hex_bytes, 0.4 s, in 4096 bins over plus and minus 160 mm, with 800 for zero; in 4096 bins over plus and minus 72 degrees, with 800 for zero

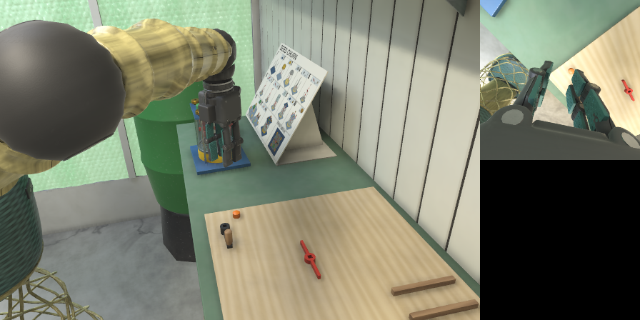R -60 398 781, 0 100 0, 72 0 -69, 35. Base. Camera 555, -3 47 88, 100 6 0

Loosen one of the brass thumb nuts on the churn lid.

B2B5145297FB7F7BC6B0A800800800
